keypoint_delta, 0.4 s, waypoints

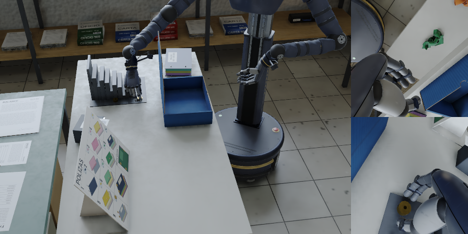R -203 1218 1716, 18 98 -1, -6 0 -100, 38, tips 15 20 125, 24 73 126, 6 73 125, -10 40 66, -21 39 60. L 301 1130 1736, -97 21 9, -21 -98 2, 24, tips 15 -28 124, 21 -66 125, 4 -66 125, -12 -67 122, -28 -69 109. Base. Camera 2046, -1 62 78, 100 2 0

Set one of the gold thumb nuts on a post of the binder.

R501505501499500495500500504t500504500i500496500m500497500r500500501l500500500 L500500500499495500501504500t500500500i500500500m500500500r500500500l500500500 B500500500
